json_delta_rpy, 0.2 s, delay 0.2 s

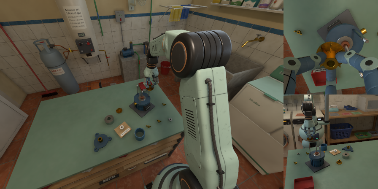R 554 -71 1093, 0 0 -100, 65 76 0, 18, tips 0 -16 146, 15 9 146, -14 9 146. Base. Camera 44 182 1573, 66 -25 -71, -35 -94 0

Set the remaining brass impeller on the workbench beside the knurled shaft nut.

{"arm": {"position": {"x": -28.4, "y": -29.3, "z": -34.6}, "grip": 0.02}}
